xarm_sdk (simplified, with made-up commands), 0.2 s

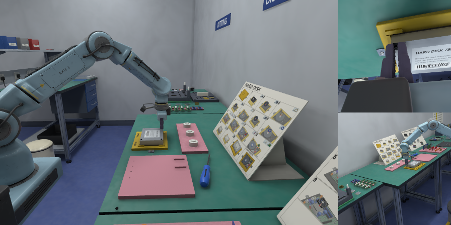R 427 -489 871, 0 0 -100, -100 -4 0, 5. Base. Camera -508 -496 1219, 96 -3 -29, -3 -100 0
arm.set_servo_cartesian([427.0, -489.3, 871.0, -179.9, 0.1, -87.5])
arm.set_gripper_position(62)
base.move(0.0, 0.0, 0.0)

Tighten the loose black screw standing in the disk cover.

arm.set_servo_cartesian([426.1, -489.5, 870.1, -180.1, 0.5, -116.0])
arm.set_gripper_position(0)
